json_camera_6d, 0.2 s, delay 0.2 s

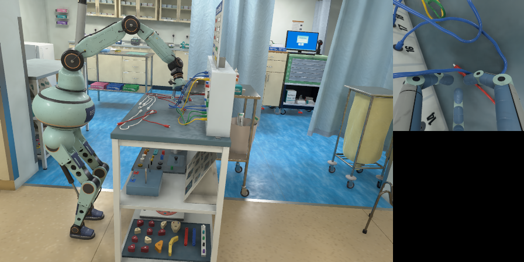R -77 -172 1792, 21 96 -20, -41 27 87, 21, tips 0 -19 133, 16 10 132, -16 9 132. Base. Camera 1336, 7 -94 -33
{"arm": {"position": [-0.077, -0.172, 1.792], "rotation": [-0.887, 0.102, -0.451, -0.411, 0.275, 0.869], "gripper": 0.021, "thumb": [0.000, -0.019, 0.133], "index": [0.016, 0.010, 0.132], "middle": [-0.016, 0.009, 0.132]}, "base": [0.000, 0.000, 0.000]}

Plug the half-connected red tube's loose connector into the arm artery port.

{"arm": {"position": [-0.074, -0.143, 1.785], "rotation": [-0.902, 0.089, -0.422, -0.386, 0.271, 0.882], "gripper": 0.021, "thumb": [0.000, -0.019, 0.133], "index": [0.016, 0.009, 0.132], "middle": [-0.016, 0.010, 0.132]}, "base": [0.000, 0.000, 0.000]}
